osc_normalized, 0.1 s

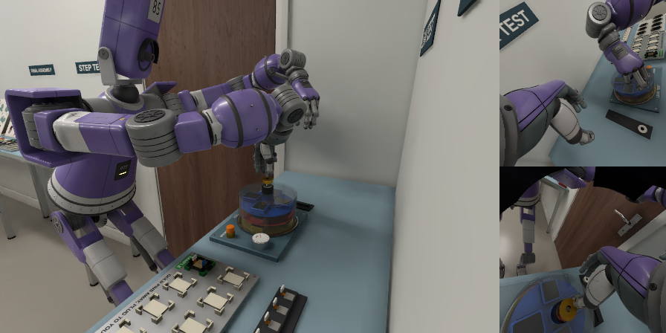R 498 120 939, 0 0 -100, -71 70 0, 47, tips 16 21 124, 24 83 125, 6 83 125, -10 41 66. L 538 316 1052, 0 0 -100, -77 64 0, 48, tips 15 -15 124, 24 -78 125, 6 -78 125, -10 -40 66. Base. Camera 803 -519 1193, -46 83 -31, 88 48 -2

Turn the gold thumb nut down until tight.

[0.010, -0.045, -0.002, 0.000, 0.000, 0.000, -0.20, -0.003, -0.013, -0.001, 0.000, 0.000, 0.000, 0.000, 0.000, 0.000, 0.000, 0.000, 0.000, 0.000, 0.000, 0.000, 0.000, 0.000, 0.000, 0.00, 0.000, 0.000, 0.000, 0.000, 0.000, 0.000, 0.000, 0.000, 0.000, 0.000, 0.000, 0.000, 0.000, 0.000, 0.000]
